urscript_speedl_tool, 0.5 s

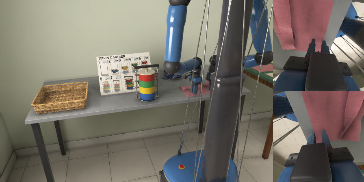R 535 689 1484, 0 100 0, -20 0 98, 24. L 397 689 1455, 0 100 0, 20 0 -98, 24. Base. Camera 715, -2 42 91, 100 4 0

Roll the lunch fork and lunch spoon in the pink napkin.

speedl(in_tool([0.001, -0.001, 0.026, 0.00, 0.00, 0.00]), a=5) # right
rq_move(189) # right
speedl(in_tool([0.001, 0.006, 0.026, 0.01, -0.01, 0.00]), a=5) # left
rq_move(191) # left
set_base([0.000, 0.000, 0.000])
